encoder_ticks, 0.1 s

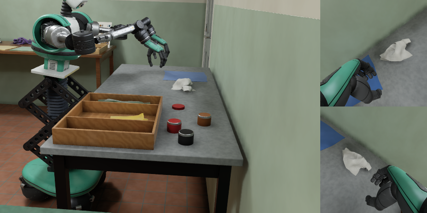R joints 94 46 -78 104 59 -77 60, 580 -127 992, 1 6 -100, 100 -1 1, 38, tips 15 20 124, 21 73 125, 4 73 125, -13 74 122, -28 75 109. L joints 86 41 -67 102 55 -82 57, 582 113 992, -1 -6 -100, -100 1 0, 38, tips 15 -20 125, 21 -73 126, 4 -73 126, -12 -74 122, -27 -76 109. Torso joints 226. Base. Camera 719 -1841 1325, -6 95 -32, 100 7 3
3117,2568,1163,3230,2715,1169,2734,38,15,20,124,21,73,125,4,73,125,-13,74,122,-28,75,109,3022,2519,1282,3211,2668,1111,2692,38,15,-20,125,21,-73,126,4,-73,126,-12,-74,122,-27,-76,109,226,0,0,2048

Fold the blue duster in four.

3116,2570,1163,3232,2716,1170,2734,38,15,20,124,21,73,125,4,73,125,-13,74,122,-27,76,109,3023,2518,1281,3212,2668,1109,2693,38,15,-20,125,21,-73,125,4,-73,126,-12,-73,122,-27,-76,109,226,2,56,2047
